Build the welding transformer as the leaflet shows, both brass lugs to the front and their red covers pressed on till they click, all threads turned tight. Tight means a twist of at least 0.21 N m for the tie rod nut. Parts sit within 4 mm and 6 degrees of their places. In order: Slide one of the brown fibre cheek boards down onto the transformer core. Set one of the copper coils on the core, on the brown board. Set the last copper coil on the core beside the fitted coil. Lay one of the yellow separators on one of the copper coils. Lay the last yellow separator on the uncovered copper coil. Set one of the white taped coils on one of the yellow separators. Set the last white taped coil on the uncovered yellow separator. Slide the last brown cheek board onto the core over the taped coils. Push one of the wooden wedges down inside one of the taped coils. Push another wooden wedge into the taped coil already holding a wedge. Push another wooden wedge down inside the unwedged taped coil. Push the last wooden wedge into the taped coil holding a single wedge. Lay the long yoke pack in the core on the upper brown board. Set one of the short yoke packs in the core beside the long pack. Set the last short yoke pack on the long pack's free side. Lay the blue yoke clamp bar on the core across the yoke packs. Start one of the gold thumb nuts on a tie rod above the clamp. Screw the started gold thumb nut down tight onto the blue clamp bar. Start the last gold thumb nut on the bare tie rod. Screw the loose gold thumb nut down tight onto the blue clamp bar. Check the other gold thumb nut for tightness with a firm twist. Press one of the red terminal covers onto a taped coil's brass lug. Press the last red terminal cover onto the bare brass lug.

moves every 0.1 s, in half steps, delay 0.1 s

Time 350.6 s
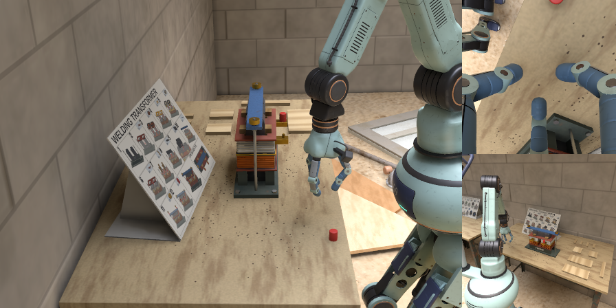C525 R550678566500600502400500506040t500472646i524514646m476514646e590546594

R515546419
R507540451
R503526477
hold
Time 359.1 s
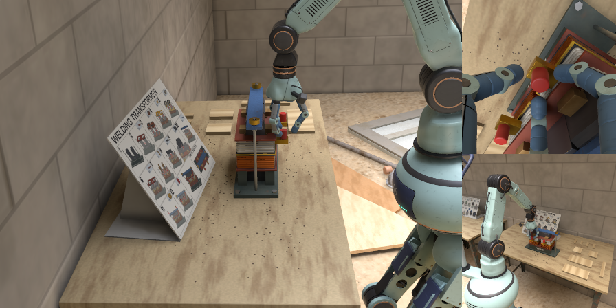C525 R529659627500600501400500506042t500471647i525514646m475514646e595542617

R536408497i514508500
R542400496i503502499
R538400499
R528424500
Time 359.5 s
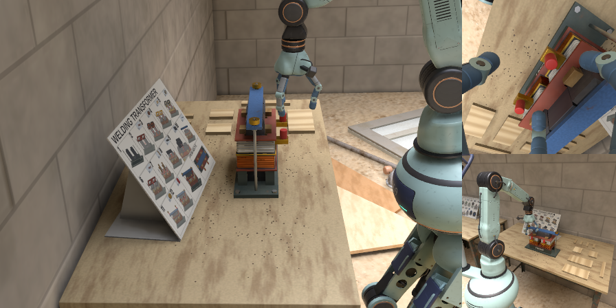C525 R537638626499600501400499506089t500447647i546526647m455526646e615536614

R518450499
R508476499
R502492500
hold
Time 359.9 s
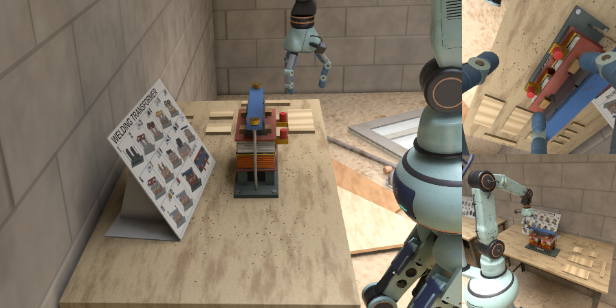C525 R540629626500600501400500506090t500447647i546526646m454526646e620536614

hold
hold
hold
hold
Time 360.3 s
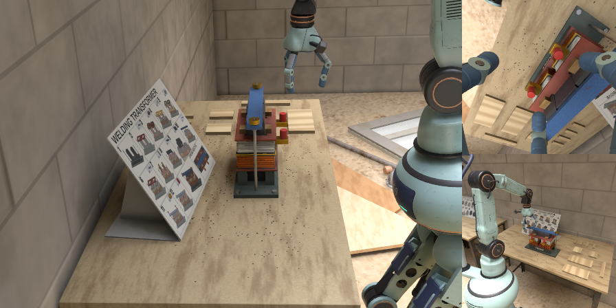C525 R540629626500600501400500506090t500447647i546526646m454526646e620536614

hold
hold
hold
hold
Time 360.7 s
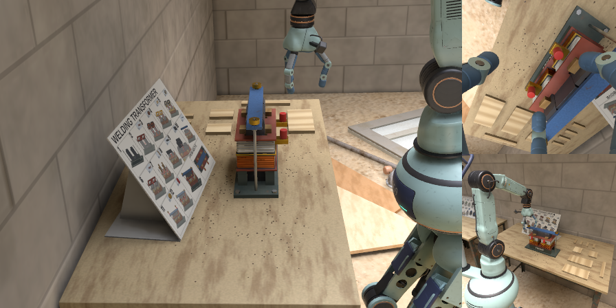C525 R540629626500600501400500506090t500447647i546526646m454526646e620536614

done
